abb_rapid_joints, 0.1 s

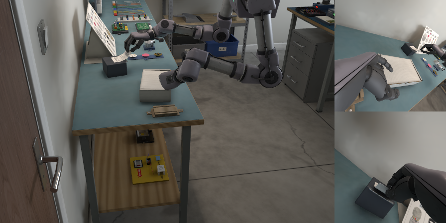R joints 0 13 102 49 -34 -36, 571 -255 116, 56 23 -80, 74 30 60, 0, tips 15 43 123, 21 56 124, 5 56 124, -11 40 60, -27 38 55. L joints -20 7 127 51 -71 30, 342 112 121, -16 -85 -50, -96 3 26, 32, tips 15 -14 124, 23 -79 126, 5 -44 74, -11 -40 66, -27 -38 59. Torso joints 523. Base. Camera 348 1519 771, 1 -86 -51, -100 -1 0
T_ROB_R: MoveAbsJ [0.5,13.3,101.6,49.0,-33.8,-36.2], vmax, fine, tool0;
T_ROB_R: g_MoveTo 0.0;
T_ROB_R: Set_thumb [15.4,43.2,123.1];
T_ROB_R: Set_index [21.2,55.5,124.0];
T_ROB_R: Set_middle [5.0,56.2,123.9];
T_ROB_R: Set_ring [-11.4,40.0,59.6];
T_ROB_R: Set_little [-27.2,38.0,54.6];
T_ROB_L: MoveAbsJ [-20.2,7.0,127.5,51.1,-71.4,30.4], vmax, fine, tool0;
T_ROB_L: g_MoveTo 32.2;
T_ROB_L: Set_thumb [14.9,-14.0,124.2];
T_ROB_L: Set_index [23.3,-78.6,126.1];
T_ROB_L: Set_middle [5.0,-43.9,74.4];
T_ROB_L: Set_ring [-11.3,-40.1,66.0];
T_ROB_L: Set_little [-27.1,-38.0,59.0];
Set_torso [522.6];
Set_base [0.0,0.0,0.0];

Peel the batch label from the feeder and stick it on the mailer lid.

T_ROB_R: MoveAbsJ [-1.0,15.0,108.8,43.2,-37.1,-27.3], vmax, fine, tool0;
T_ROB_R: Set_thumb [16.0,46.1,122.1];
T_ROB_R: Set_index [21.4,53.1,123.1];
T_ROB_R: Set_middle [5.0,55.4,123.3];
T_ROB_R: Set_ring [-11.4,41.0,57.6];
T_ROB_R: Set_little [-27.2,39.1,53.1];
T_ROB_L: MoveAbsJ [-20.3,6.9,127.5,51.1,-71.3,30.4], vmax, fine, tool0;
T_ROB_L: g_MoveTo 32.1;
T_ROB_L: Set_thumb [15.0,-13.9,124.2];
T_ROB_L: Set_index [23.3,-77.8,126.1];
T_ROB_L: Set_middle [5.0,-43.9,74.5];
T_ROB_L: Set_ring [-11.3,-40.1,66.5];
T_ROB_L: Set_little [-27.2,-38.0,59.1];
Set_base [0.2,0.0,0.0];
